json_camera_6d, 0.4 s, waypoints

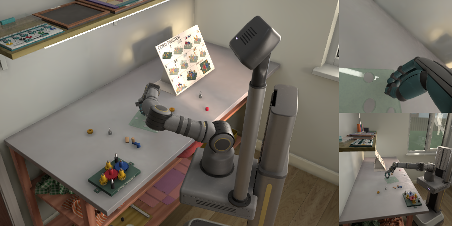R -137 -4 1906, -1 83 56, -41 -51 75, 7, tips 13 28 105, 20 45 105, 5 49 105. Base. Camera 1110, 0 -82 -57
{"arm": {"position": [-0.137, -0.004, 1.906], "rotation": [-0.911, 0.227, -0.343, -0.412, -0.514, 0.753], "gripper": 0.007, "thumb": [0.013, 0.028, 0.105], "index": [0.020, 0.045, 0.105], "middle": [0.005, 0.049, 0.105]}, "base": [0.000, 0.000, 0.000]}

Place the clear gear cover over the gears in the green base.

{"arm": {"position": [-0.162, -0.001, 1.821], "rotation": [-0.768, 0.358, -0.531, -0.641, -0.436, 0.632], "gripper": 0.000, "thumb": [0.014, 0.044, 0.099], "index": [0.018, 0.039, 0.102], "middle": [0.005, 0.041, 0.102]}, "base": [0.000, 0.000, 0.000]}
